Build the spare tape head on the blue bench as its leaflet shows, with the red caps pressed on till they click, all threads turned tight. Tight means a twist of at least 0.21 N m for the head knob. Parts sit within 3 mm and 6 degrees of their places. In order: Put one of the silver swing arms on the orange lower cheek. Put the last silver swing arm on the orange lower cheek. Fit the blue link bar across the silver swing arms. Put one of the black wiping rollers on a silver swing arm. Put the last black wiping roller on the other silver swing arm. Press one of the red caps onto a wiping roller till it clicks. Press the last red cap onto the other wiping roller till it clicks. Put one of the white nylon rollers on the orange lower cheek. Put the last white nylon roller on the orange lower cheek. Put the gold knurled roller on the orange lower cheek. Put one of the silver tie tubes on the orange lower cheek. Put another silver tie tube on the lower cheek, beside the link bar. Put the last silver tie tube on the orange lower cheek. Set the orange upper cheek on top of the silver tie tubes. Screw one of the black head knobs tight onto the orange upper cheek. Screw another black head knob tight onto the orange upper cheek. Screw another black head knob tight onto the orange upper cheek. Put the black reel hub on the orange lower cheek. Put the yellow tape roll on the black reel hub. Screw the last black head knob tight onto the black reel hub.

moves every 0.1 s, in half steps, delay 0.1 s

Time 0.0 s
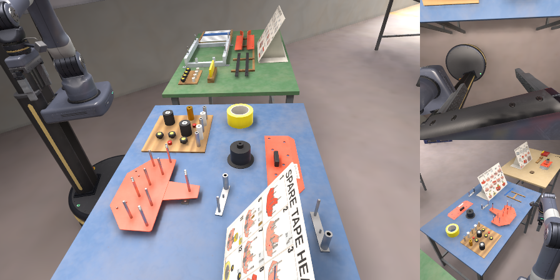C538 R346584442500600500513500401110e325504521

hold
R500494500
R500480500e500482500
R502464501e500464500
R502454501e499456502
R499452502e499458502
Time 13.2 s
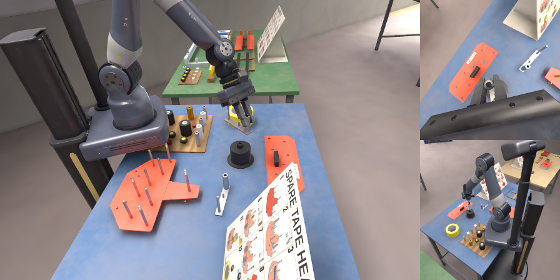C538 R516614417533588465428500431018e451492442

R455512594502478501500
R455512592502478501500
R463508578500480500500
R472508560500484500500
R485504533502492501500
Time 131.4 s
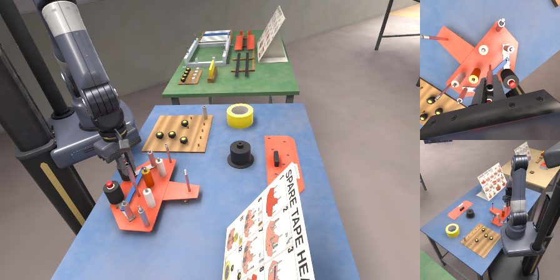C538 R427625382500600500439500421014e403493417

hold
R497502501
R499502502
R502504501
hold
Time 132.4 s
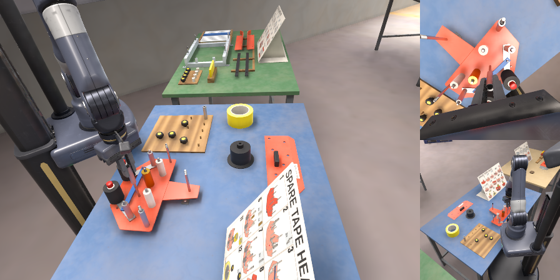C538 R426628382500600500439500421014e405495415

R502562501
R501546503
R499528502
R499512502
hold
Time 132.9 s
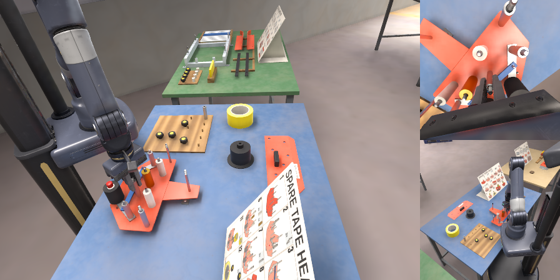C538 R426642382500600500439500421014e412503403

hold
R500500500500500500510
hold
hold
hold
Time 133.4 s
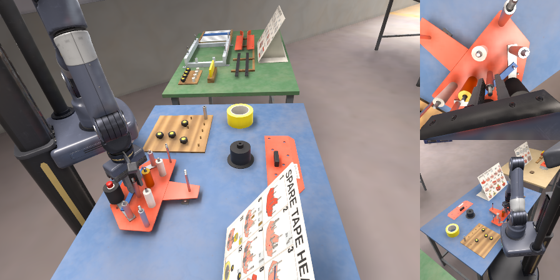C538 R426643382500600500439500421024e412503403

R501494503
R501466503
R499436502
R499412502
R502404505500500500507
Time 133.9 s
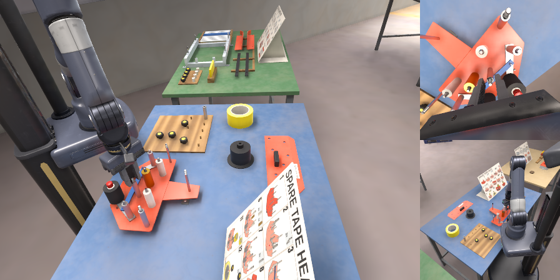C538 R426633382500600500439500421024e409498409

R514418530
R526444557
R536472581
R540490594
R543500598
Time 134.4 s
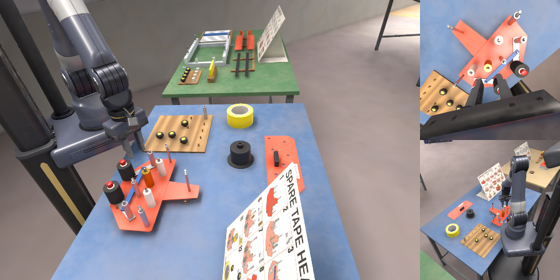C538 R433617395500600500439500421031e400489429

R543502598
R545500599
R545500599
R543502598
R547504600
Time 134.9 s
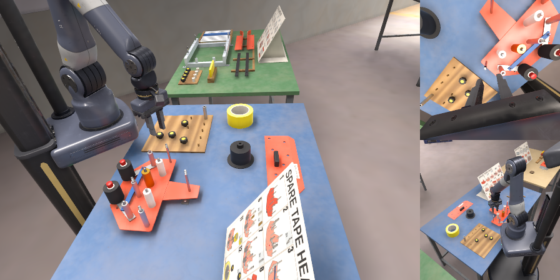C538 R444617422500600499439499421031e402487440

R546506597
R544510596
R544514596
R546516597
R545516599
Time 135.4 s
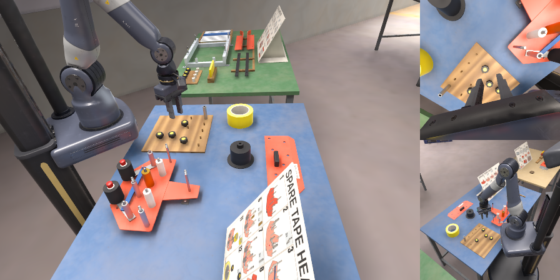C538 R456619449500600499439499421031e410489448

R543514598
R543514598
R546516597503500499500
R546516597
R543518598
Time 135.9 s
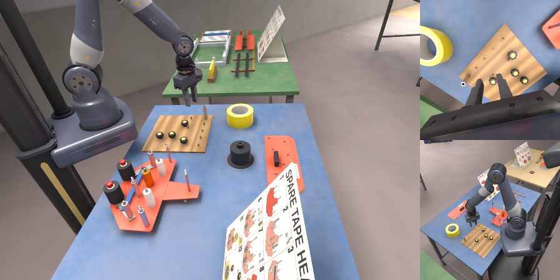C538 R468623475500600499439499421031e421494460

R541524592
R539534584
R527546555
R514554525
R503536506
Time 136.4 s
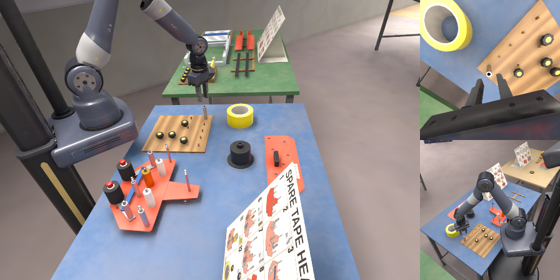C538 R477632495500600499439499421031e432503473

hold
hold
hold
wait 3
R499498497
hold
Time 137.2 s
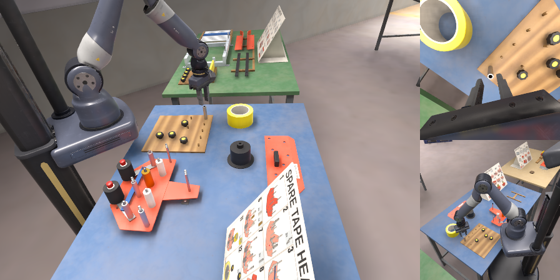C538 R477635496500600500439500421031e435506475

hold
hold
R496518498
R496536498
R498542499
R500540500
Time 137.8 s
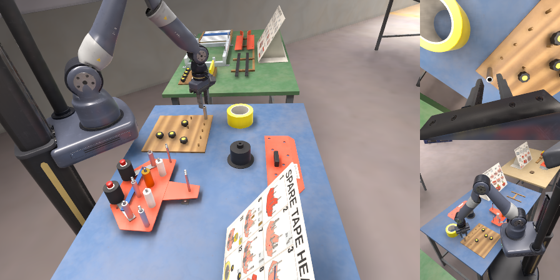C538 R477641495500600500439500421031e438508476

R498532499
R498522499
R499510497
hold
R498500499
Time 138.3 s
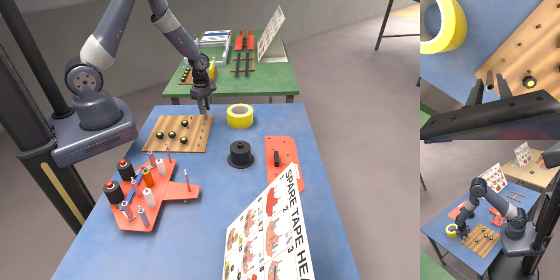C538 R477647495500600500439500421031e442513478

R498500499500500500469
hold
hold
hold
hold
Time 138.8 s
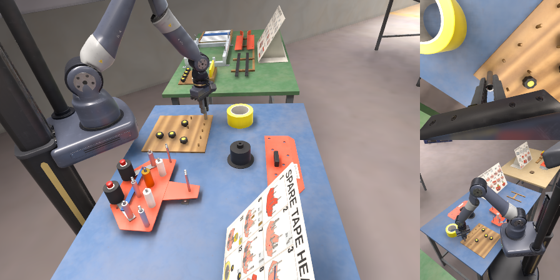C538 R477647495500600500439500421015e442513478

hold
hold
hold
R498468499
R498438492
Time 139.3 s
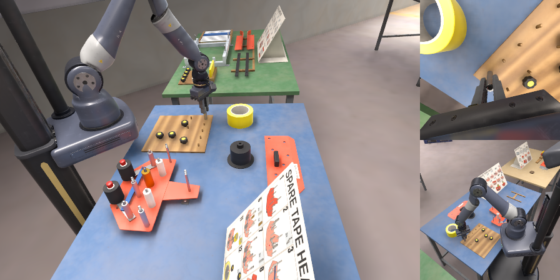C538 R477647495500600500439500421014e442513478

R485434465
R473446436
R466458416
R463470408
R462474405
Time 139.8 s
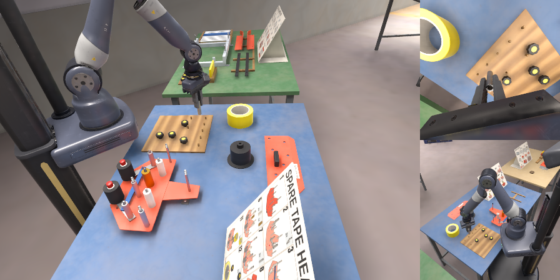C538 R471632481500600501439501421014e431501468

R462474405
R461476407
R461476407
R461474407
R462474405
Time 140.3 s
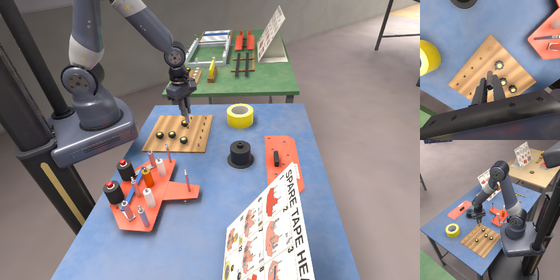C538 R461625456500600501439501421014e421493453

R462474405
R462476405
R463476408
R464476410
R469480422
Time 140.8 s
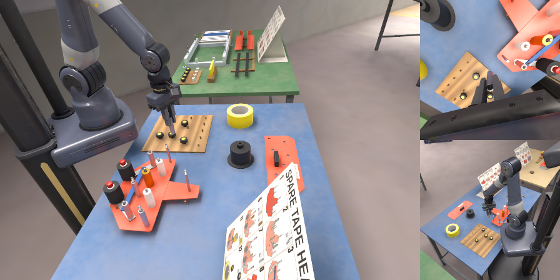C538 R451618430501600501439501421014e408488443

R477484440
R489490465
hold
hold
R500500500
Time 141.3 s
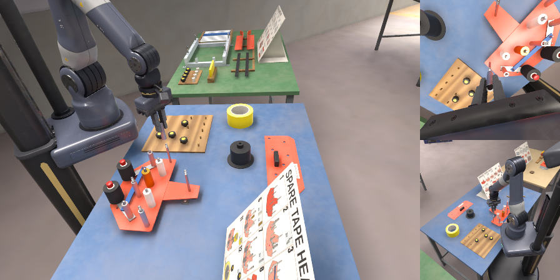C538 R446615420500600500439500421014e402487440

R500502500
R500514500
R500526500
R501526498
R500520500
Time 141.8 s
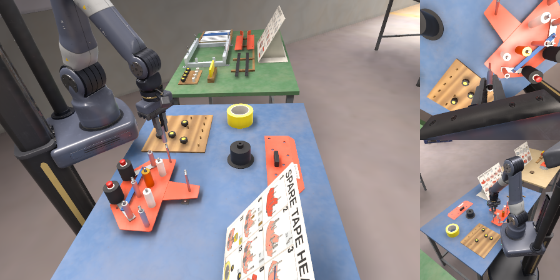C538 R446619419500600500439500421014e405488439

R500518500
R500518500
R500520500
R500520500
R500512500
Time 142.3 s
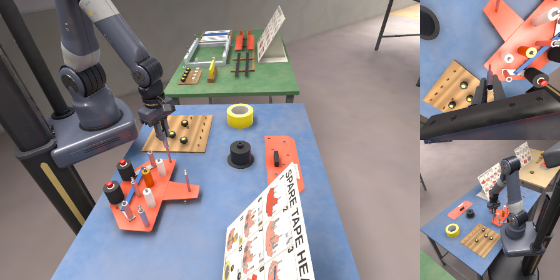C538 R447625419500600500439500421014e411490436

R500506500
hold
hold
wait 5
R501528503
R501556503
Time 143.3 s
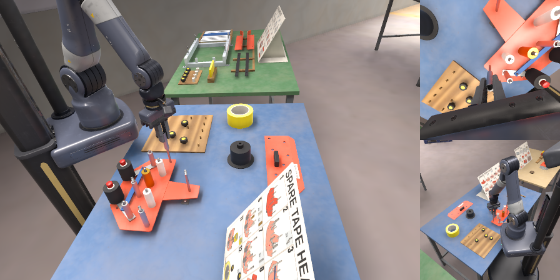C538 R447626419500600500439500421014e413491435

R500566500
R500562500
R500546500
R500530500
hold
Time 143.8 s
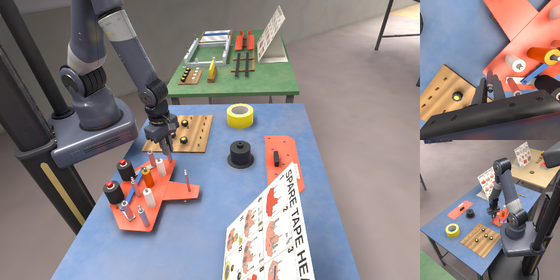C538 R447641420500600500439500421014e429500428

hold
hold
R500500500500500500510
hold
hold
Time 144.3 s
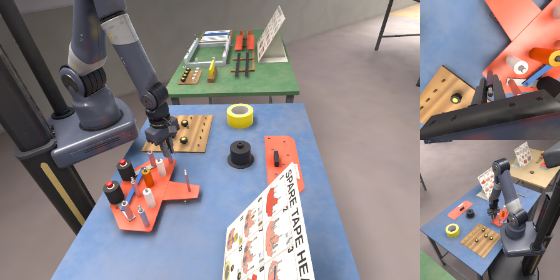C538 R447643420500600500439500421019e430501427

hold
R497482501
R497448501
R502418501
R504402500500502500500
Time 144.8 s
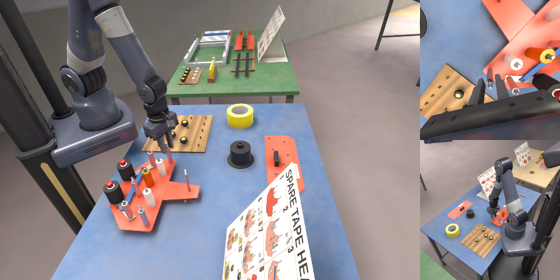C538 R447635420500600500439500421024e425498430

R530416500500510500508
R571452499500522500500
R600486499499530502500
R609504499502532501500
R611512500501534498500
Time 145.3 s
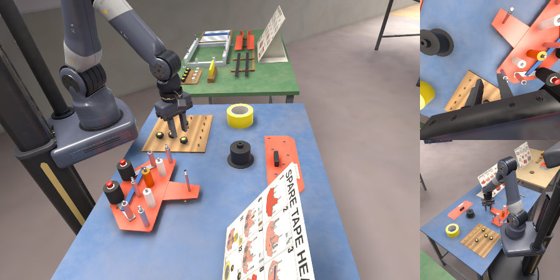C538 R463621420500600500426500432032e416492437

R612514499500536500500
R609514499500534500500
R607514498501532498500
R607514498501534498500
R609514499501534498500
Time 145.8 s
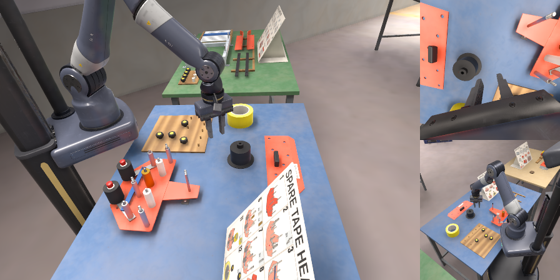C538 R494625419499600500408499460032e436503434

R606514500499534497500
R608514501499534497500
R609518499500534500500
R606524498500532500500
R600538499499530497500
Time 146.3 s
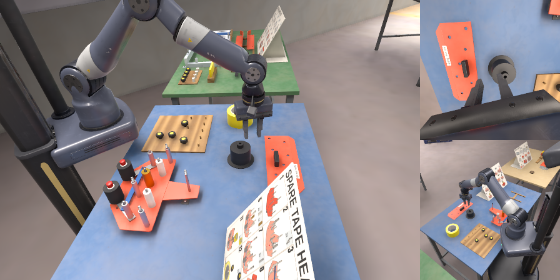C538 R524630419499600500400499492032e454521434

R591554499499528497500
R571562499499522497500
R544564499501514498500
R519546499501506498500
R505522498499502497500
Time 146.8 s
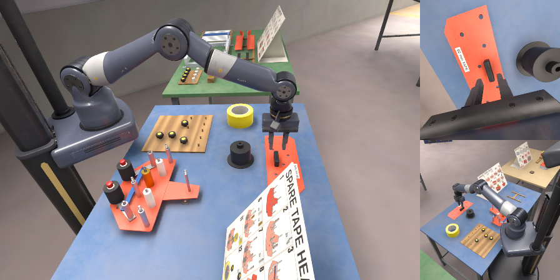C538 R543645419499600501401499512032e468548433

R500502500
hold
hold
hold
hold
R497496501
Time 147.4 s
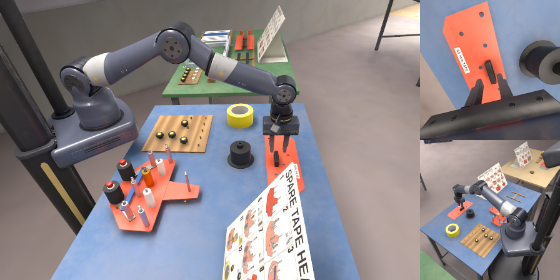C538 R544647419500600500401500513032e469551433

hold
hold
hold
R494524499
R491546500
R493548501
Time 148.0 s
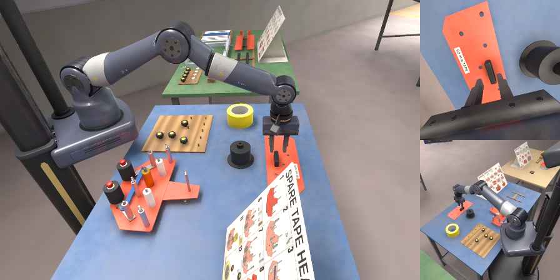C538 R543649419500600500401500512032e469551433

R497532501
R498518499
hold
hold
R497496501500500500468
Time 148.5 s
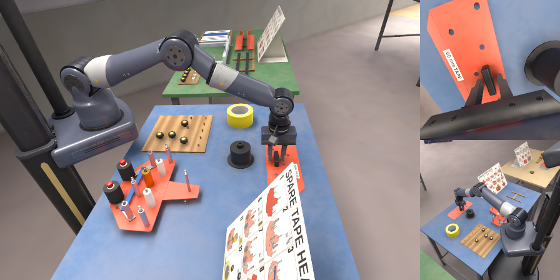C538 R543657419500600500401500512032e470556432

hold
hold
hold
hold
hold
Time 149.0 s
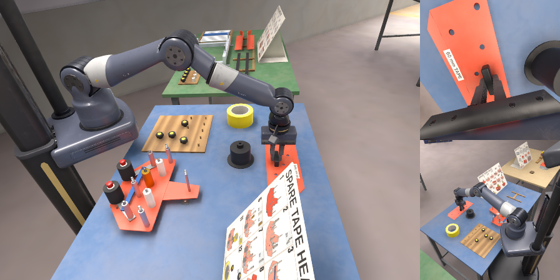C538 R542657419500600500401500513016e470556433

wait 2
R497466501
R492430498500494500500
R469404490501474498500
R441402482501452498500
R425418478500438500500
R417442476500430500500
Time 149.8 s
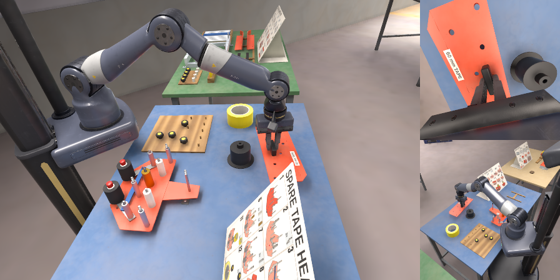C538 R536640417500600501400500493016e464539432

R417464476500430500500
R417472474500430500500
R416476475500430500500
R416478475500432500500
R416478475500430500500
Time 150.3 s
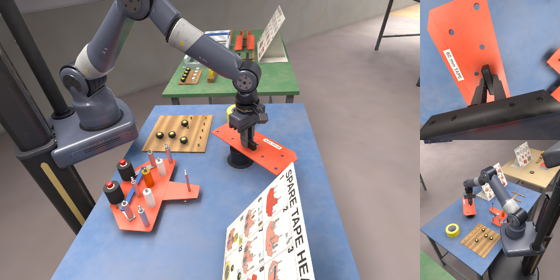C538 R514630410500600501427501432016e450518429

R416478475500430500500
R417478476500432500500
R417480476500430500500
R419482477499430502500
R417484476499430502500
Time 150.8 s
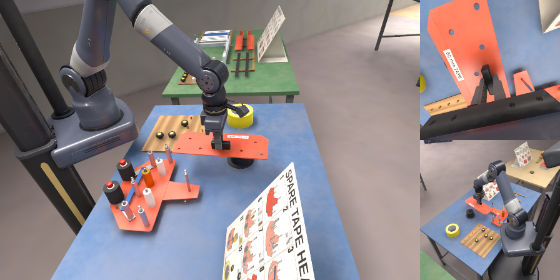C538 R491625403501600501486501401016e436506426

R417488476500430500500
R417494476502430501500
R417496476499430502500
R417498476499430502500
R415498477500430500500
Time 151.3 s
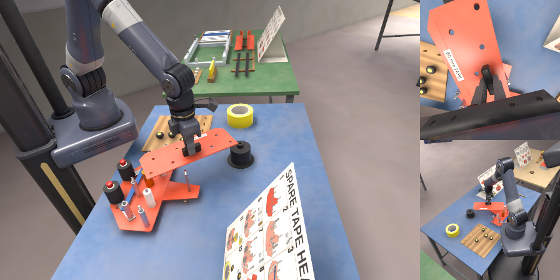C538 R469623397500600501551500414016e423498424

R416498475502430501500
R417498476499430502500
R422500476499430502500
R432502479499440502500
R443502483499452502500
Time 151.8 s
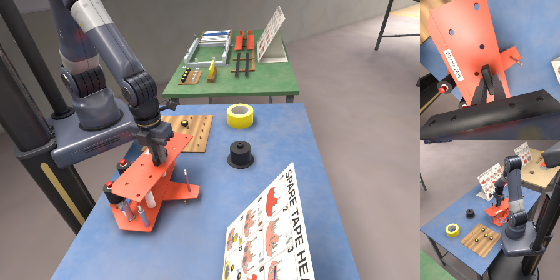C538 R446623390500600500594500465016e412494422

R468498492500472500500
R488498498
hold
R502498501499500502500
hold
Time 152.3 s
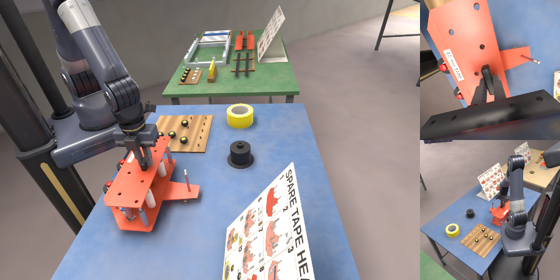C538 R438624387500600500599500487016e408493421

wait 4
R500498500
hold
hold
hold
R501500503
R501504503502500501500
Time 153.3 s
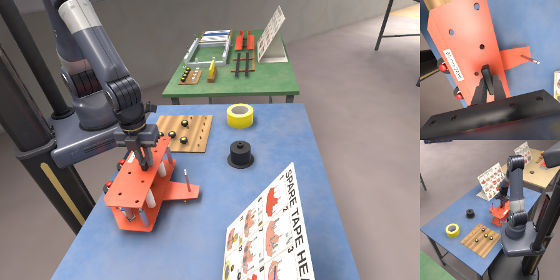C538 R438624387499600500599501487016e409493421

R500508500
R500508500
R500508500
R499508502
R499508502
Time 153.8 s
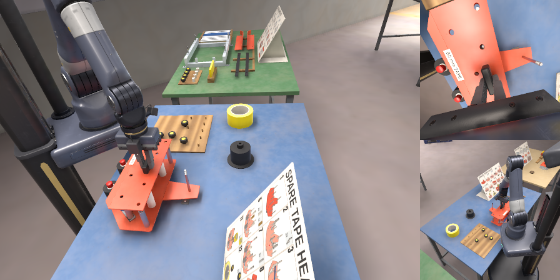C538 R439627387499600501599501487016e410495419

R501508503
R502508501
R500508500
R500510500
R499508502
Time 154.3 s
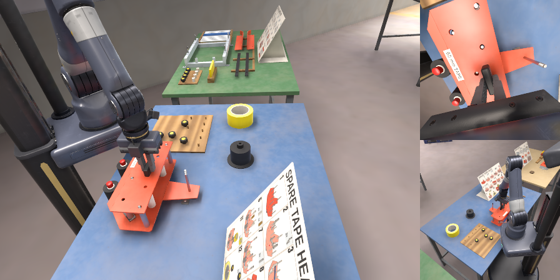C538 R439630388499600500599501487016e412496417

R499508502
R500508500
R500508500
hold
R499500502
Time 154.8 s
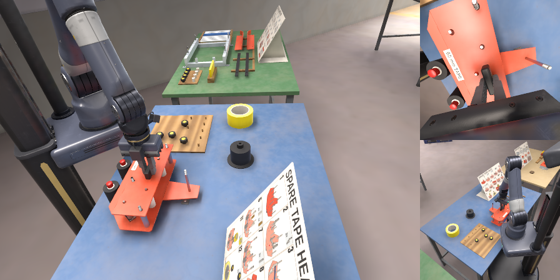C538 R439633388499600501599501487016e414498414

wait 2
R500498500
hold
R500498500500500500500
hold
R499500502500500500510
R499500502500500500508
hold
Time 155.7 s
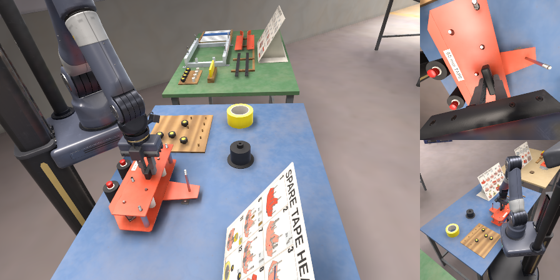C538 R439633388500600500599500487023e414498414

hold
R499486502
R501458503499500502500
R504440518499502502500
R510448553500510500500
R516470585502516501524
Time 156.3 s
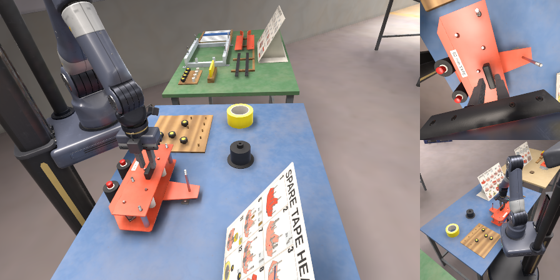C538 R439625389499600500599501486024e410494421

R518492602502518501500
R519506608500520500500
R519510608501520498500
R521514609501520498500
R520520606503520499500
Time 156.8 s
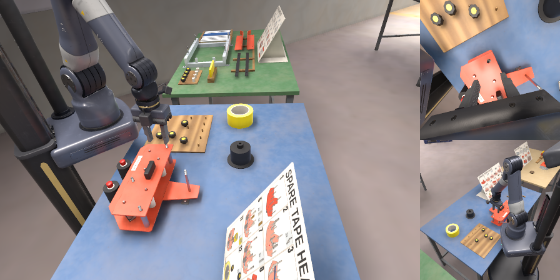C538 R444622416499600500595501470048e409490435

R520526606503520499500
R520534606503518499500
R520538606502518501500
R520538603500520500500
R521538602501520498500
